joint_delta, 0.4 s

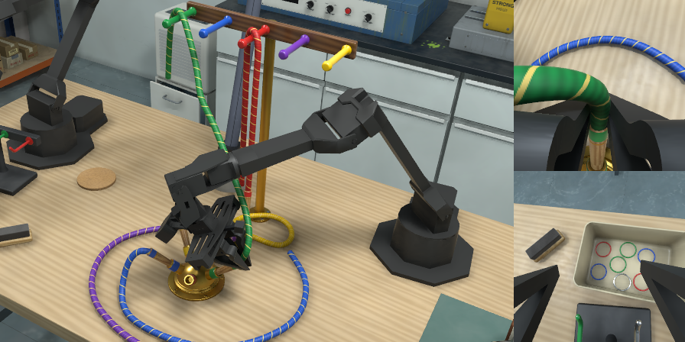R joints -15 -38 135 20 56 153, 322 -481 195, 52 16 -84, 11 -99 -11, 66. L joints 49 37 67 -11 109 -42, 355 184 91, -22 53 -82, 97 5 -23, 8. Camera 1164 497 862, -78 -29 -55, -38 93 5

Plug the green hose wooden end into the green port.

L500500497502500500492
